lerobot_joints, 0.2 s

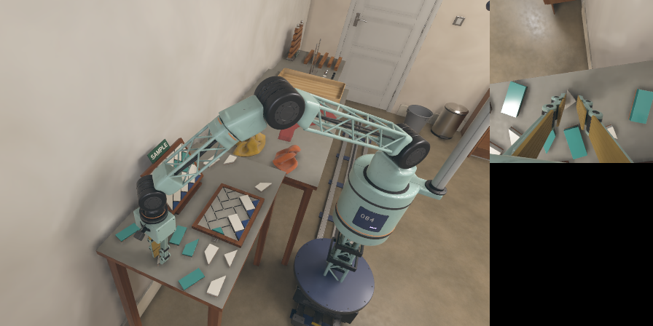R joints 48 63 68 0 48 -32, 682 -733 31, 0 0 -100, -27 -96 0, 30. Torso joints 227. Base. Camera 1214 -274 1084, -73 -23 -65, -38 92 10
{"j1.pos": 48.2, "j2.pos": 63.2, "j3.pos": 68.5, "j4.pos": -0.3, "j5.pos": 48.4, "j6.pos": -32.2, "grip.pos": 17, "t1.pos": 226.9, "forward.pos": 0.0, "left.pos": 0.0, "turn_left.pos": 0.0}

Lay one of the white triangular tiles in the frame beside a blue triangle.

{"j1.pos": 48.2, "j2.pos": 63.1, "j3.pos": 68.5, "j4.pos": -0.3, "j5.pos": 48.4, "j6.pos": -32.2, "grip.pos": 13, "t1.pos": 226.9, "forward.pos": -0.1, "left.pos": 0.0, "turn_left.pos": 0.0}
